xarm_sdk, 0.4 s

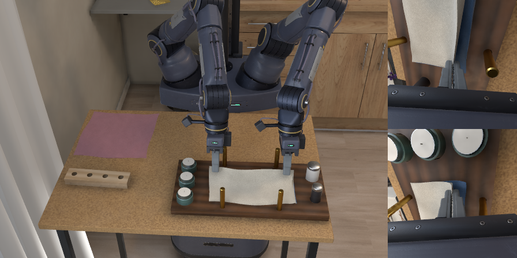R 570 8 61, 25 0 -97, -97 1 -25, 2. L 572 219 61, 26 0 -97, -97 0 -26, 2. Base. Camera 1628 68 1026, -79 -9 -61, -9 100 -3
right.set_servo_cartesian([570.0, 8.1, 60.7, -165.4, 0.0, -90.7])
right.set_gripper_position(15)
left.set_servo_cartesian([572.5, 219.4, 61.1, -165.0, -0.1, -90.1])
left.set_gripper_position(15)
base.move(0.0, 0.0, 0.0)

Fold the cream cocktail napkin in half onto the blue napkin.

right.set_servo_cartesian([562.6, 8.5, 51.8, -165.4, 0.0, -90.6])
right.set_gripper_position(12)
left.set_servo_cartesian([564.8, 219.5, 53.0, -165.0, -0.1, -90.2])
left.set_gripper_position(7)
base.move(0.0, -0.1, 0.0)
